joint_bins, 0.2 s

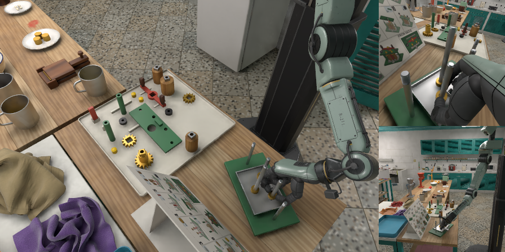R joints -60 30 41 -40 -92 158, 482 367 44, 42 5 -90, 13 -99 1, 9, tips 24 36 129, 25 73 131, 8 54 76, -14 52 68. Torso joints 826. Base. Camera 885 490 823, -36 -50 -79, -81 58 0

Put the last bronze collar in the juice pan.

128 134 108 128 138 137 0 128 128 128 128 128 128 128 128 128 128 128 128 128 128 128 128
